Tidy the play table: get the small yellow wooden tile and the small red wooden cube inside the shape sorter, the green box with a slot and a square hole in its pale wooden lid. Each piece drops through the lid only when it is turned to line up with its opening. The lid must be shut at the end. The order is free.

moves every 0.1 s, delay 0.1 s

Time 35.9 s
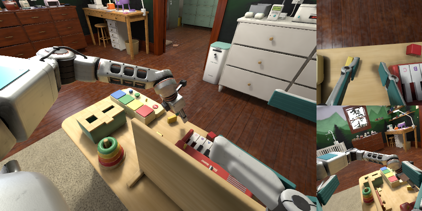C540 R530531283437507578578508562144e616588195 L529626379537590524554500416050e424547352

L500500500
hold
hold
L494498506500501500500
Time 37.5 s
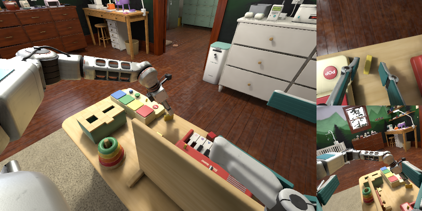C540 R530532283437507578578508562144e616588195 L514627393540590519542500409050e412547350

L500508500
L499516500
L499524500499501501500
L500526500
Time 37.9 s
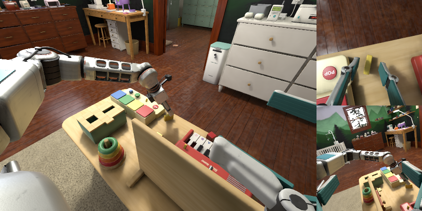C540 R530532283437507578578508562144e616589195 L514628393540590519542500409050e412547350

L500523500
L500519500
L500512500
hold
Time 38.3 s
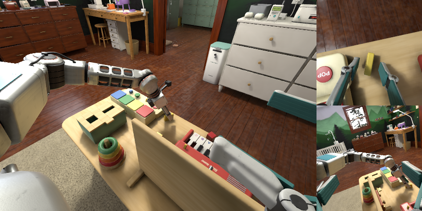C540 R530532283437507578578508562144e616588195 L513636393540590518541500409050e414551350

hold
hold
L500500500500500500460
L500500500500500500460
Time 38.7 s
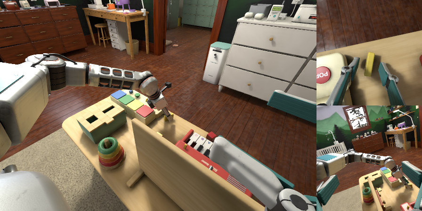C540 R530532283437507578578508562144e616588195 L514638393540590518541500409050e414552350

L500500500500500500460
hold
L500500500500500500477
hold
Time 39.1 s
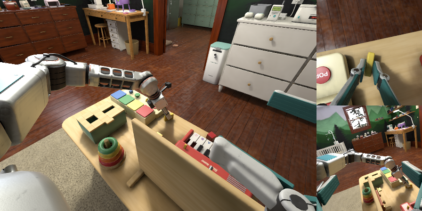C540 R530532283437507578578508562144e616589195 L514638393540590518541500409015e414552350

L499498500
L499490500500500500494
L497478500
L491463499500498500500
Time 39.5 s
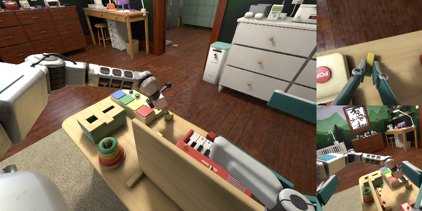C540 R530532283437507578578508562144e616589195 L513637393540590518541500409015e414551350

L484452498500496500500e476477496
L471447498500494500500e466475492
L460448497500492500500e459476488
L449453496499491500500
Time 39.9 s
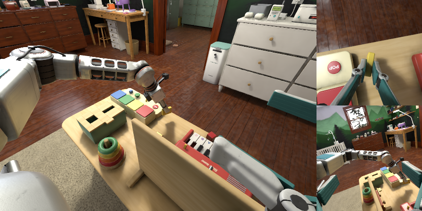C540 R530532283437507578578508562144e616588195 L509623393539590520545500410015e407545349

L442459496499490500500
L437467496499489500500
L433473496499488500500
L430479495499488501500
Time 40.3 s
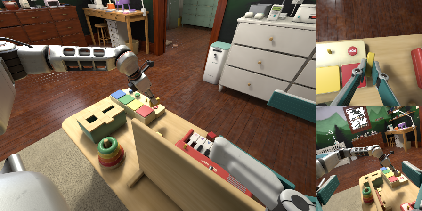C540 R530532283437507578578508562144e616588195 L491609391537590524554500416015e390540342

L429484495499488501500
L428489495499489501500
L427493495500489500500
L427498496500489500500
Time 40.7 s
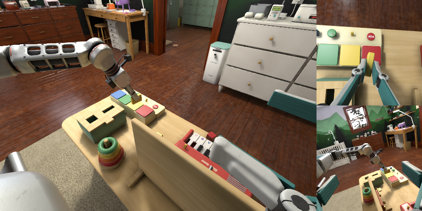C540 R530532283437507578578508562144e616588195 L468603390534590528565500424015e373539330

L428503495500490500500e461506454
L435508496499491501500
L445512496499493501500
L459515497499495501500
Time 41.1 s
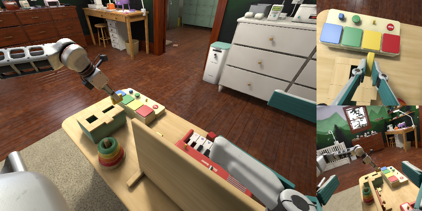C540 R530532283437507578578508562144e616588195 L445603388530590532574499432015e359541314

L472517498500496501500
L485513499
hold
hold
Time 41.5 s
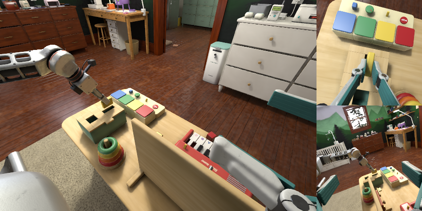C540 R530532283437507578578508562144e616588195 L433608387528590533577500436015e355541307

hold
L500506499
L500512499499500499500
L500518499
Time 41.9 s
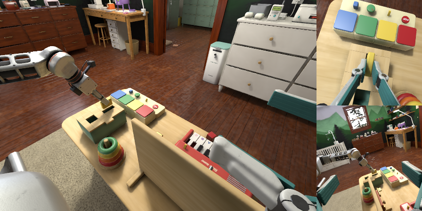C540 R530532283437507578578508562144e616588195 L433608387528590534577500436015e354541307

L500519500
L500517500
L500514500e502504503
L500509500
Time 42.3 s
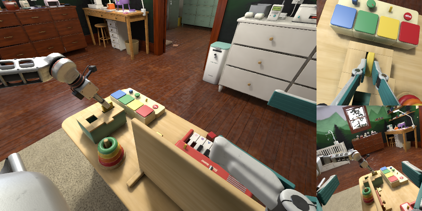C540 R530532283437507578578508562144e616588195 L433614387529590533577499436015e355541307

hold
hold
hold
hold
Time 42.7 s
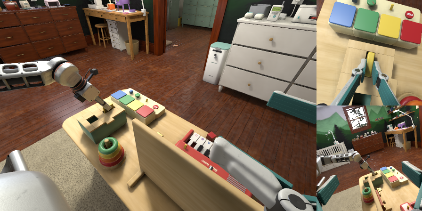C540 R530533283437507578578508562144e616589195 L433617387529590533577499436015e355543308

hold
L500499500500500500540
L500499500500500500540
L500498500500500500540
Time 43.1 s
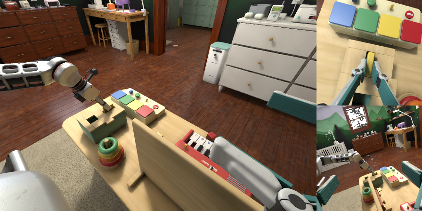C540 R530532283437507578578508562144e616589195 L433617387529590533577499436015e355543308

L501497500500500500539
L507492499
L515487497
L530483494
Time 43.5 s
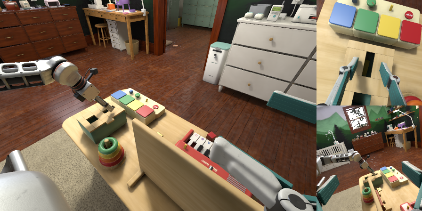C540 R530532283437507578578508562144e616589195 L433616387529590533577499436055e355543308

L543483491500501501500
L556485488499502501500
L564487487499503501500
L568489486499504501500
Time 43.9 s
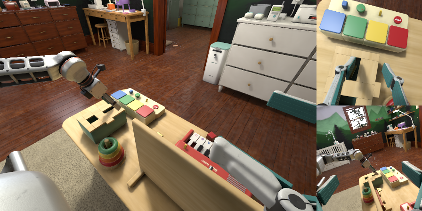C540 R530532283437507578578508562144e616589195 L446611385528590533577499436068e359542314

L570492486500504501500
L570494486500505501500
L570496485499505500500
L570497485499505500500
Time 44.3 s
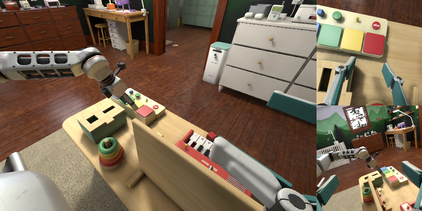C540 R530532283437507578578508562144e616589195 L468608380528591531574500432068e372540329

L570499485499505501500e556494538
L570501485499505501500e559493535
L570501486500506501500e563493532
L569502486500506501500e563496527
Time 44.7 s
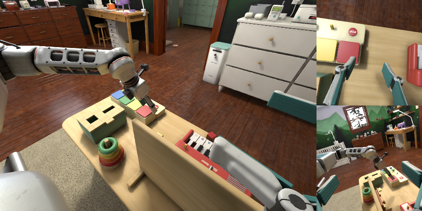C540 R530532283437507578578508562144e616589195 L491607376529592528570500428068e390539342

L569503485500506501500e565498523
L570505485499506501500e566499519
L570506485499506500500e567501514
L569509485499505500500e568503510
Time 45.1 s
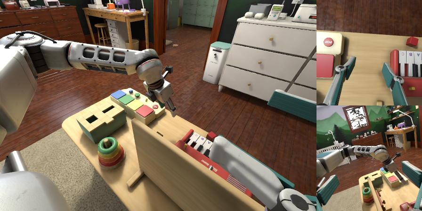C540 R530532283437507578578508562144e616588195 L514608371529592525565500424068e412537350

L569510486500505500500
L568512485500505500500
L568516486500505501500
L567519486500505500500
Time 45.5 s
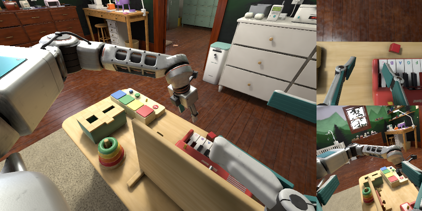C540 R530532283438507578578508562144e616588195 L537611367530593523560500420068e434538353

L565522487500504500500
L556527488500504500500
L545530491500503500500
L530529494
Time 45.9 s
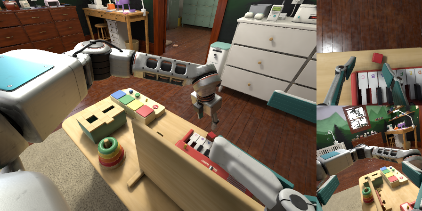C540 R530532283438507578578508562144e616588195 L559618362529593520556500417068e456543350

L518525497500502499500
L508517499
hold
hold
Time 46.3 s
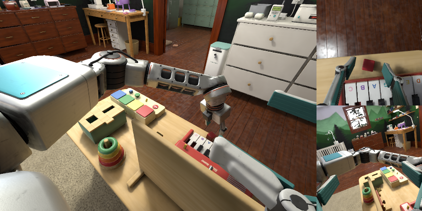C540 R530532283437507578578508562144e616588195 L567627360530594519554500416068e465549347

hold
hold
hold
hold
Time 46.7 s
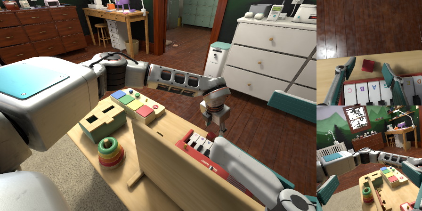C540 R530532283437507578578508562144e616588195 L567627360530593519554500416068e465549347

L499507499
L498516498500499500500
L497524498
L498526499
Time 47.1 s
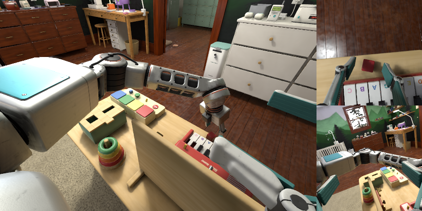C540 R530532283437507578578508562144e616589195 L567629360530593519554500416068e464550347

L499523500
L500520499
L500513500
hold
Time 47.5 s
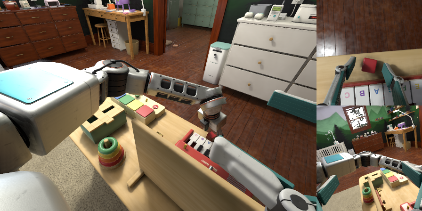C540 R530532283437507578578508562144e616588195 L566636360530593519555500416068e465555346

hold
hold
hold
L500500500500500500460
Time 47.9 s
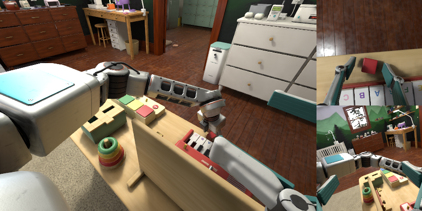C540 R530532283437507578578508562144e616588195 L566639360530593519555500416068e465556346

L500500500500500500460
L500500500500500500460
L500500500500500500464
hold
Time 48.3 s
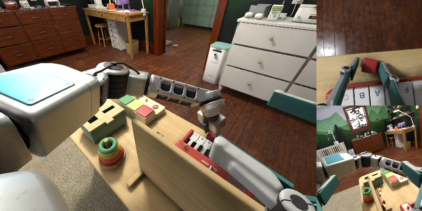C540 R530532283437507578578508562144e616588195 L566639360530593519555500416039e465556346

hold
L500498500
L500490500500500500492e501490502
L500479500
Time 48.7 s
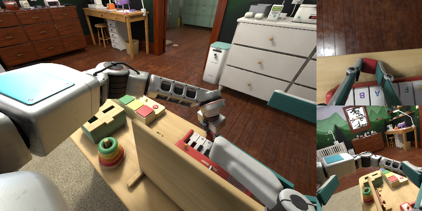C540 R530532283437507578578508562144e616588195 L566639360530593519555500416033e465556346

L499463500
L496452500500499500500
L488443500
L478441502500498501500
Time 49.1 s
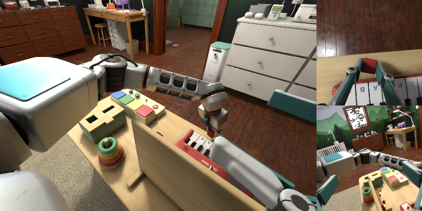C540 R530532283437507578578508562144e616588195 L566629360531593520555500416033e464549348

L465447503500497501500
L453455503
L443466504499496501500
L437473504
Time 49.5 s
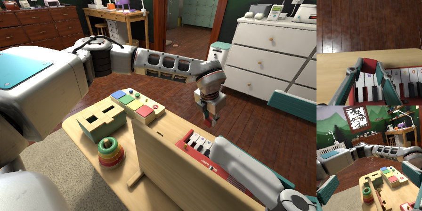C540 R530532283437507578578508562144e616589195 L558613360530593521557500418033e453538351

L434480505499496501500
L432485505499496501500
L431489505499496501500
L431491505500496501500e433494493
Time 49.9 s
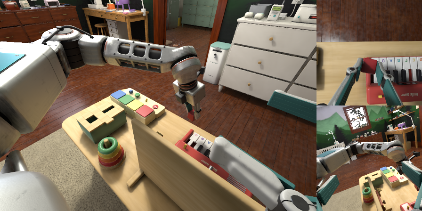C540 R530532283437507578578508562144e616588195 L535603362529593522560500420033e432534353

L431493505500496501500e433496489
L431495505500496501500e435499485
L430496505499495501500e432501480
L430497505499495501500
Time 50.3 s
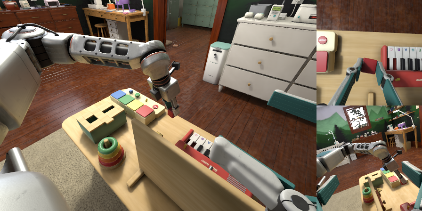C540 R530532283437507578578508562144e616588195 L516600363528593524563500423033e410533350

L430497505499495501500
L430498505500496501500
L431500506500496501500
L431499505500496500500
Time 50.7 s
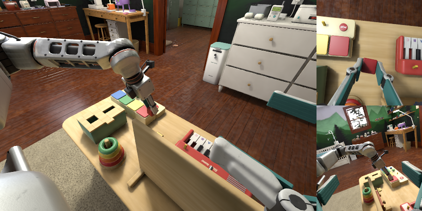C540 R530532283437507578578508562144e616589195 L490599365527593525568500426033e389535341

L431499505500496500500
L431500505499495501500
L431501505499496501500e452515450
L431502505500496501500e457517449
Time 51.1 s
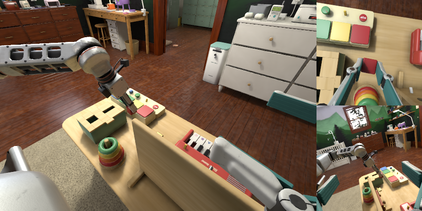C540 R530532283437507578578508562144e616589195 L467599367526593526571500430033e369539326

L431503505500496501500
L431503505500496500500
L431505504500496501500
L432509505500497501500e475511448
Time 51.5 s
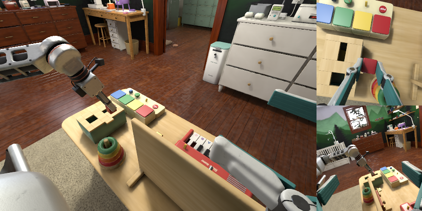C540 R530532283437507578578508562144e616588195 L444599368524593527574500433033e355544308

L440513505500497501500
L450517504
L467520503500498500500
L481521501
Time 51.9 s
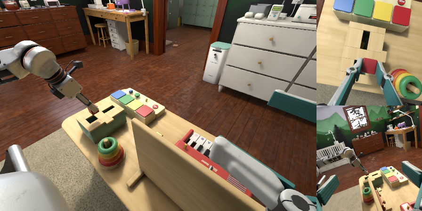C540 R530532283437507578578508562144e616588195 L424603369523593528576500435033e348547292

L492515500
hold
L500503500
hold
